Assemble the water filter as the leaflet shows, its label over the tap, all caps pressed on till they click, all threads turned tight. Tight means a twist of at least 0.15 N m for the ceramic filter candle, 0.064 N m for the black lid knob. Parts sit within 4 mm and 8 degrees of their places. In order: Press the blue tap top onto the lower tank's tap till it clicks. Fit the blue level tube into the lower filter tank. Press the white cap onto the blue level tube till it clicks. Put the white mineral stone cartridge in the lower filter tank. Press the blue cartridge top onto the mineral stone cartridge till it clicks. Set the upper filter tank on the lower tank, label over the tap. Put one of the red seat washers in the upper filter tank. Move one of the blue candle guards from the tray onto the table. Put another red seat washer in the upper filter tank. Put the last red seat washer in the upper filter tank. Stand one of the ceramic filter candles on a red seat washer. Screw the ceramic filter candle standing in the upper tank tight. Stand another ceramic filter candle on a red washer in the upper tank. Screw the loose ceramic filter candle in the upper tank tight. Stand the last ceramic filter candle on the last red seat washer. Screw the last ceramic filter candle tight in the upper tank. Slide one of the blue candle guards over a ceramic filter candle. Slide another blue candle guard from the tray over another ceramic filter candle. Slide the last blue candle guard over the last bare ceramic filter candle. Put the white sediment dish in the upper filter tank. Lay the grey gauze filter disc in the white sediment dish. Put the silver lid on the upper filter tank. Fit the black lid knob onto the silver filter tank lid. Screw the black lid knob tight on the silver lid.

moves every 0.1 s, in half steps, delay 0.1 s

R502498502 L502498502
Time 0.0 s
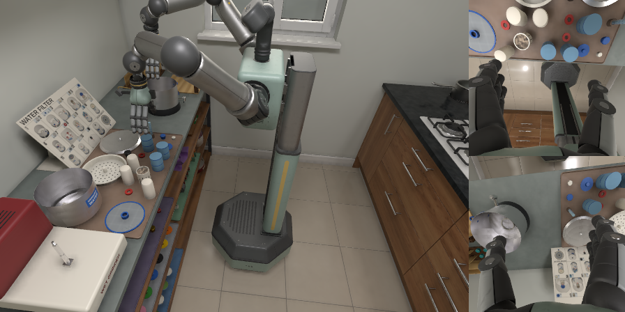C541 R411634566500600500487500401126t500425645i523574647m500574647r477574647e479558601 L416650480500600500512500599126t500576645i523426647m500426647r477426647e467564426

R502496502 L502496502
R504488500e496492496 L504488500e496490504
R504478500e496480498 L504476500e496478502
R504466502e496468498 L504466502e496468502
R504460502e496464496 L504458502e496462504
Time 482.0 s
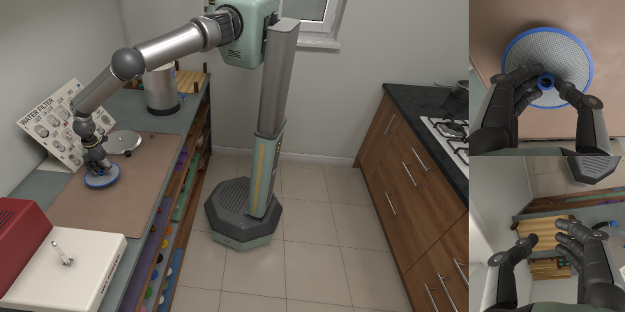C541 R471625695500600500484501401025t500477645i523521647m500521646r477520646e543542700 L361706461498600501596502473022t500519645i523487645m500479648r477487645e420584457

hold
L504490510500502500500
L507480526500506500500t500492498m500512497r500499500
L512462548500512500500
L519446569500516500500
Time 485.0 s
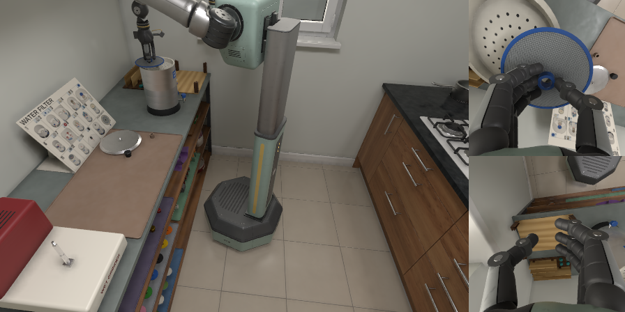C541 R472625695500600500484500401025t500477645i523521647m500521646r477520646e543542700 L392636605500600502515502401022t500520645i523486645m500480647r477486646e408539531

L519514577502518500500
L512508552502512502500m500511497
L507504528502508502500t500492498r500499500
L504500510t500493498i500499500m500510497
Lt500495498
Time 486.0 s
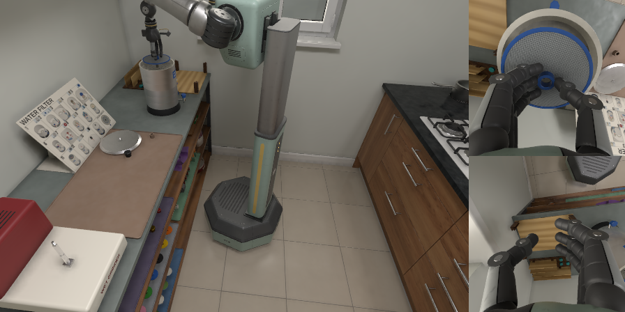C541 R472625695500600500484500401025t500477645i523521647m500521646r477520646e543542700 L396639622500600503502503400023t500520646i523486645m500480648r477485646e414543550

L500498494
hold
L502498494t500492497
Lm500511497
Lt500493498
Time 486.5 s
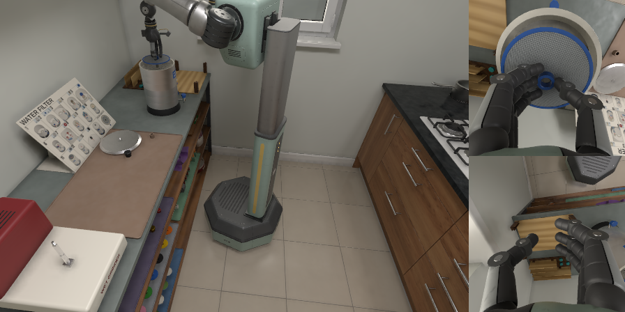C541 R472625695500600500484500401025t500477645i523521647m500521646r477520646e543542700 L396639621500600503502503400022t500519645i523487645m500480648r477487645e414543549

L500506496
L500518494500500502500
L500526492
L502524492
L502522496t500494498i500499500m500510497r500500501
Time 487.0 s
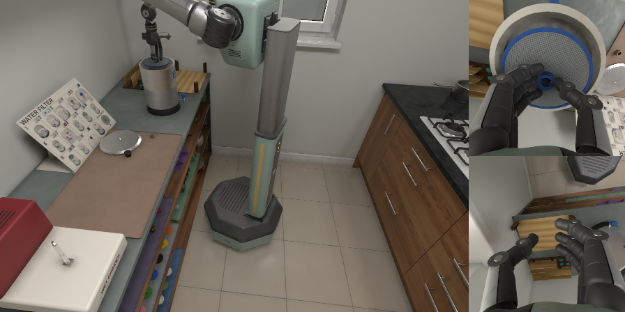C541 R472625695500600500484500401025t500477645i523521647m500521646r477520646e543542700 L395643621499600502502502400022t500519645i523487645m500479648r477487645e413545549

L502520496e500510508
L502520496r500499500e502506508
L502518496e500512508
L502514498t500495498r500499500
L500510496m500511496
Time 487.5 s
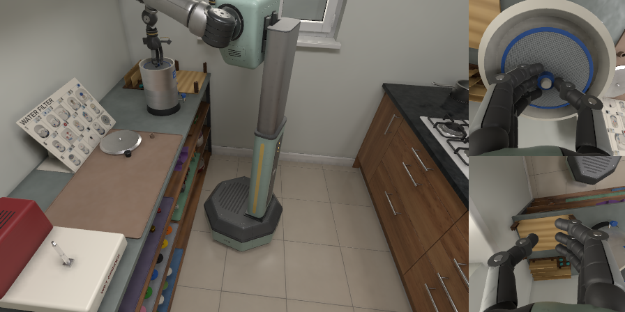C541 R472625695500600500484500401025t500477645i523521647m500521646r477520646e543542700 L395649621499600502502502400022t500519645i523486645m500479648r477486645e412548550

L500506496t500493498m500512496r500501500
Lt500491498i500501500
Lt500490497m500512496
hold
Lt500491497i500501500m500511497
Lt500496499m500506499
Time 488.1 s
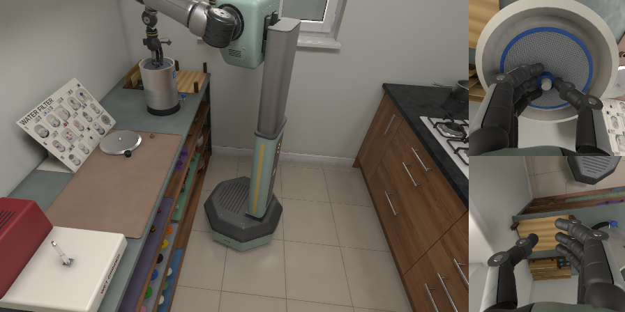C541 R472625695500600500484500401025t500477645i523521647m500521646r477520646e543542700 L395650621499600503502503400022t500519645i523487645m500479648r477487645e412549550

L502502496t500501500i500499500m500501500
Lm500499500r500499500
Lt500501500i500498500
Lt500501500i500498500m500499500r500498500
Lt500502500i500498500r500498500
Lt500507500i500494500m500495499r500494500
Lt500511500i500490501m500492499r500490501
Lt500512500i500490501m500491499r500490501
L502500496t500511500m500497500r500492501
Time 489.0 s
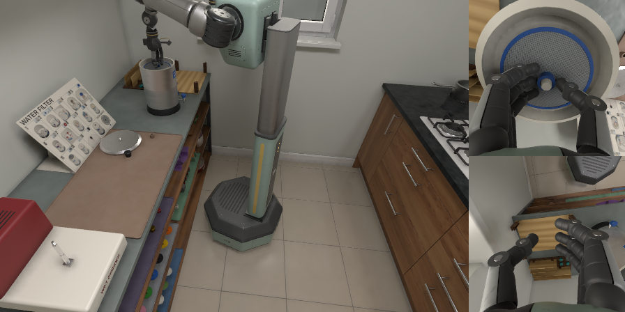C541 R472625695500600500484500401025t500477645i523521647m500521646r477520646e543542700 L395650621499600503502503400034t500525645i523479646m500473647r477479646e412549550

Lt500509500m500501500
Li500498500
L502490496m500502500
L502474496t500502501
L502460498t500497501
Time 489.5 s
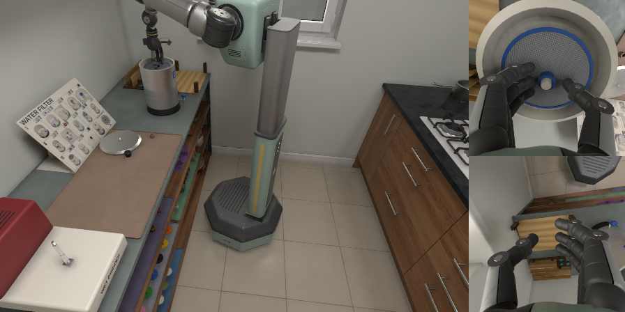C541 R472625695500600500484500401025t500477645i523521647m500521646r477520646e543542700 L395649621499600502502502400044t500534644i523474646m500472647r477473647e412548550

L502458498t500495500
L502468496
L500484496t500496500
hold
hold
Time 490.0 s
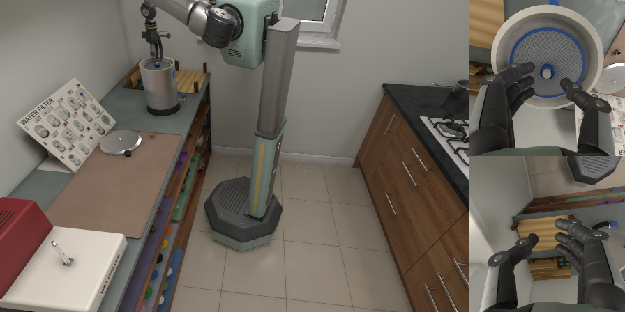C541 R472625695500600500484500401025t500477645i523521647m500521646r477520646e543542700 L395641621499600503502503400040t500530645i523473646m500473647r477473647e413544549

hold
Lt500502501i500496501m500498501r500496501
L504498496t500514504i500481503m500487503r500483503
Lt500527504i500453500m500470503r500457501
Lt500538501i500440490m500460500r500433485
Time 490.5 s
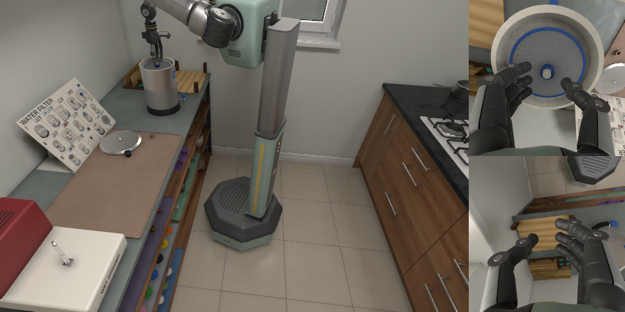C541 R472625695500600500484500401025t500477645i523521647m500521646r477520646e543542700 L395641621499600502502502400051t500535647i523463649m500466649r477464649e413544549

Lt500535498i500451486m500465497r500443481
Lt500524496i500472486
Lt500514496i500487491
Lt500507497i500489492r500494495
Li500491493
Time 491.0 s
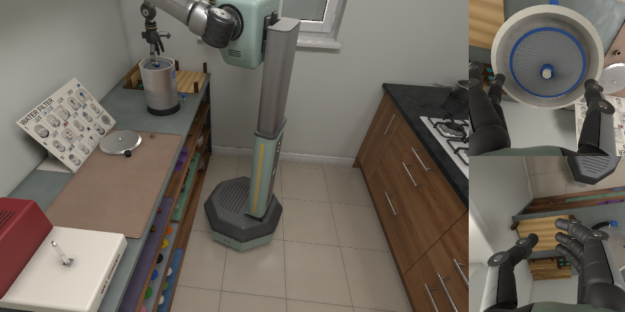C541 R472625695500600500484500401025t500477645i523521647m500521646r477520646e543542700 L395641621499600502502502400126t500572646i523405635m500426647r477400632e413544549

L500496494t500499499m500503500
L498496488t500494500m500507500r500499499
L495494478500496502500t500491500m500510500
L491488468500492502500t500490499m500510499
L486484458500490500500t500491499m500510499
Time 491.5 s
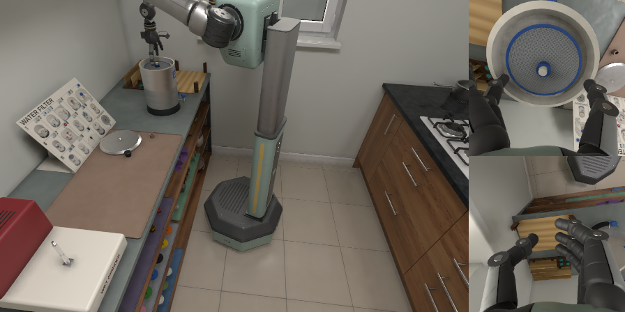C541 R472625695500600500484500401025t500477645i523521647m500521646r477520646e543542700 L394640618498600502504502400115t500567646i523398629m500435647r477398629e412543547

L484484451500488500500t500492499m500510499e491488464
L484484447500488500500t500493500m500510500e491486460
L482482447500488498500t500494500m500511500
L482482447500488498500t500493500m500512500
L484484447500486500500t500493500m500512500
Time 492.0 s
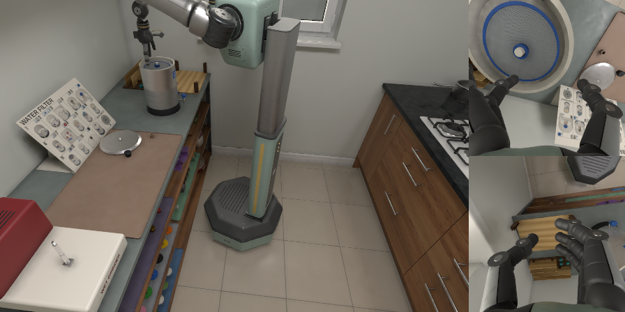C541 R472625695500600500484500401025t500477645i523521647m500521646r477520646e543542700 L389636605499600502515502401089t500557645i523398629m500450647r477398629e409540535

L482486447500486500500t500492500m500512500
L482492447498488500500t500491500m500512500
L482502447498488500500t500491500m500512500
L482510449500486500500t500491500m500512500e495502466
L482518447500486500500t500491500m500512500
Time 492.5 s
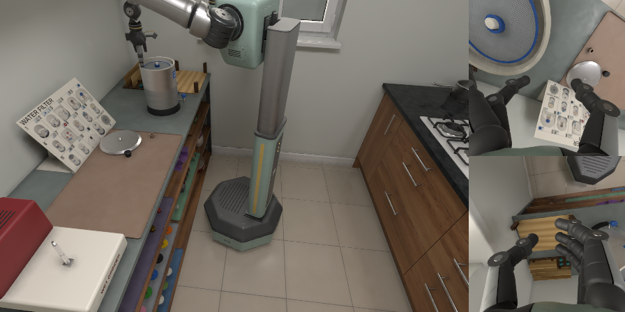C541 R472625695500600500484500401025t500477645i523521647m500521646r477520646e543542700 L384635591498600502527502404061t500546645i523398629m500468647r477398629e407539523

L482526447500488500500t500491500m500512500
L482536447500488498500t500490500m500505500
L482544447500488500500t500489500m500505500
L482550447500488500500t500488500m500503500
L482552447500488500500t500488500
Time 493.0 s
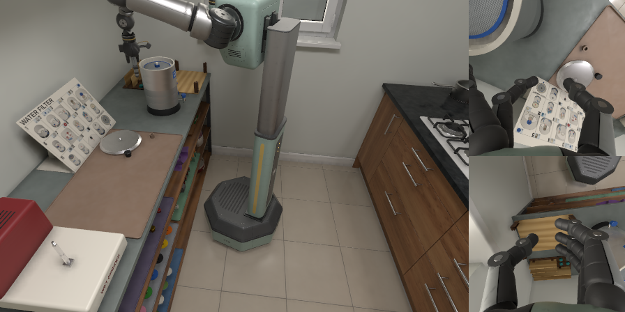C541 R472625695500600500484500401025t500477645i523521647m500521646r477520646e543542700 L378644577499600501539502408037t500534645i523398629m500480647r477398629e404544512

L482554447500486500500t500488500
L482554447500486500500t500492498i500502502m500513496r500502502
L482554447500488500500t500499500i500499500m500501500r500500499e495528478
L482552449500488500500t500498500e497524478
L482554447500486500500t500498501
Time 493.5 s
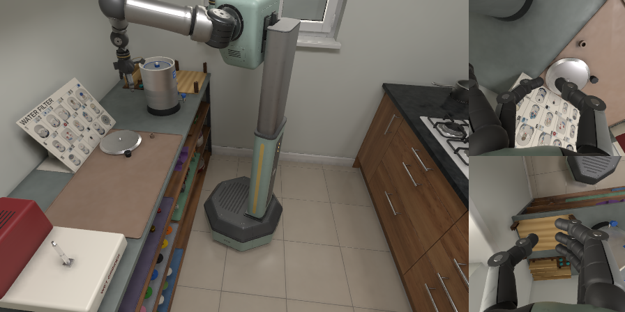C541 R472625695500600500484500401025t500477645i523521647m500521646r477520646e543542700 L373660563499600501550501413018t500522645i523398629m500487645r477399630e402552503

L482552449500488500500t500497500m500497501r500496497e495546476
L482552449500488500500r500496496e497548472
L482554447500486500500e499542476
L482552449500488502500r500499499
L484552449500488502500
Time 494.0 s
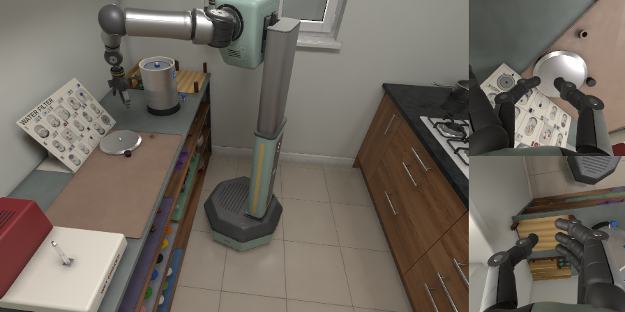C541 R472625695500600500484500401025t500477645i523521647m500521646r477520646e543542700 L367675549500600500561500420020t500520645i523397629m500483647r477398629e402563495

L484552449500488500500
L482552449500488500500e501542486
L482554447500486500500e503548484
L482554447500486500500
L484548453500488500500
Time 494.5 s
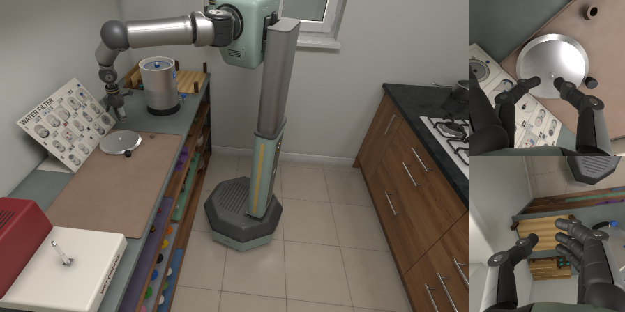C541 R472625695500600500484500401025t500477645i523521647m500521646r477520646e543542700 L362690535500600500570500429020t500520645i523397629m500483647r477397629e403573490

L484542457500490500500
L489532466500492502500
L495522478500494502500
L500510488
L500502496
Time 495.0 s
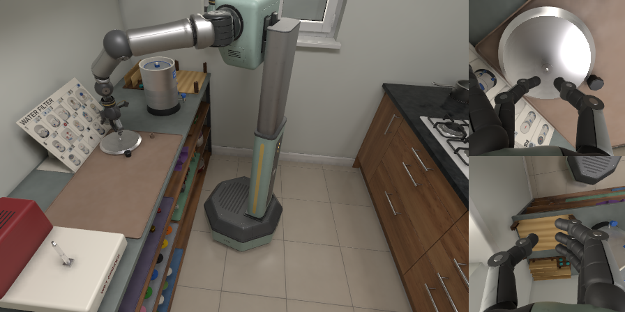C541 R472625695500600500484500401025t500477645i523521647m500521646r477520646e543542700 L358700526500600500575500434020t500520645i523397629m500483647r477397629e404580488

hold
hold
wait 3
L502498502
hold
hold
